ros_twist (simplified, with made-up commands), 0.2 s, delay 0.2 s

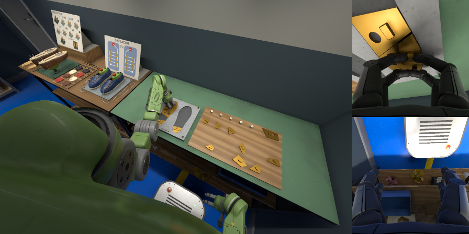R 189 -188 686, 0 0 -100, 0 100 0, 126, tips 18 -74 147, 18 74 147, -18 74 147, -18 -74 147. L 615 350 848, 23 -12 -96, 44 90 -1, 7, tips 18 11 130, 18 -12 131, -18 -6 130, -18 5 130. Base. Head 27 54. Camera 97 34 1536, 52 26 -81, 46 -89 0

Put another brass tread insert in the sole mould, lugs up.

right_twist: {linear: {x: 0.000, y: 0.000, z: 0.000}, angular: {x: 0.00, y: 0.00, z: 0.00}}
right_gripper: {position: 0.126}
right_thumb: {thumb_x: 0.000, thumb_y: 0.000, thumb_z: 0.000}
right_index: {index_x: 0.000, index_y: 0.000, index_z: 0.000}
right_middle: {middle_x: 0.000, middle_y: 0.000, middle_z: 0.000}
right_ring: {ring_x: 0.000, ring_y: 0.000, ring_z: 0.000}
left_twist: {linear: {x: 0.000, y: 0.000, z: -0.005}, angular: {x: 0.00, y: 0.00, z: 0.00}}
left_gripper: {position: 0.000}
left_thumb: {thumb_x: 0.000, thumb_y: 0.038, thumb_z: 0.027}
left_index: {index_x: 0.000, index_y: -0.061, index_z: 0.042}
left_middle: {middle_x: 0.000, middle_y: -0.055, middle_z: 0.045}
left_ring: {ring_x: 0.000, ring_y: 0.055, ring_z: 0.043}
cmd_vel: {linear: {x: 0.000, y: 0.000}, angular: {z: 0.00}}
head: {pan: 0.00, tilt: 0.00}
